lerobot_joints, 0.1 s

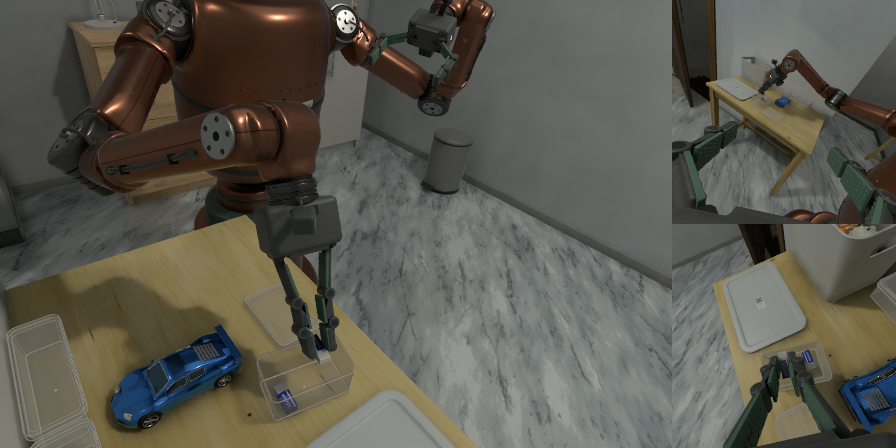R joints 61 48 -20 78 -136 89 30, 797 -322 103, 49 -9 -87, -18 -98 0, 16. L joints 38 53 10 126 -78 77 -8, 470 121 321, 31 -85 -43, -92 -38 9, 138. Torso joints 260. Camera 1062 -548 527, -61 55 -57, 62 78 9
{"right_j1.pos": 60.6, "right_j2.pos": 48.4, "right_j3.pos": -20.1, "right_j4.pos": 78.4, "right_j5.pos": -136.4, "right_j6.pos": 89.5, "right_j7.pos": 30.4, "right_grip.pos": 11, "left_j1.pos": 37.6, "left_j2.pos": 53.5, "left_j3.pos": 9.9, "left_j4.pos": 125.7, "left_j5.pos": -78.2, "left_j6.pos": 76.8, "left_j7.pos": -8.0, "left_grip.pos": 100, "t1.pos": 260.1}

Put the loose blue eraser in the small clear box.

{"right_j1.pos": 60.3, "right_j2.pos": 48.0, "right_j3.pos": -20.3, "right_j4.pos": 78.1, "right_j5.pos": -137.0, "right_j6.pos": 89.1, "right_j7.pos": 31.2, "right_grip.pos": 10, "left_j1.pos": 37.7, "left_j2.pos": 53.5, "left_j3.pos": 9.8, "left_j4.pos": 125.6, "left_j5.pos": -78.2, "left_j6.pos": 76.8, "left_j7.pos": -8.1, "left_grip.pos": 100, "t1.pos": 260.1}
